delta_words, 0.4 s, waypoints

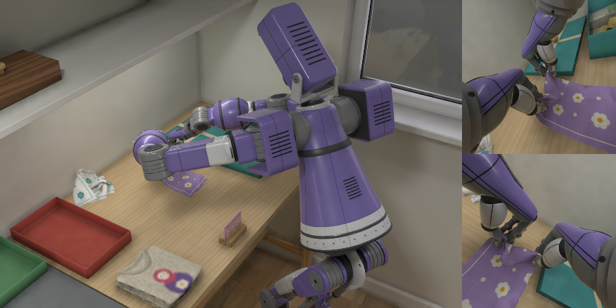R -216 1212 1813, -6 100 0, -83 -5 56, 0, tips 15 39 125, 21 52 126, 5 52 126, -12 47 122. L -260 1215 1742, 4 100 4, 15 4 -99, 0, tips 16 -38 125, 22 -52 126, 5 -51 125, -13 -47 122. Base. Camera 1281, 0 55 83, 100 0 0

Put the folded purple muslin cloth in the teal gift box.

R right 11 up 5 near 11 ccw 1t505536481i498477489m500488493r500501500 L right 10 near 10 ccw 2t504464482i497523490m500510495r500500500 B500500500
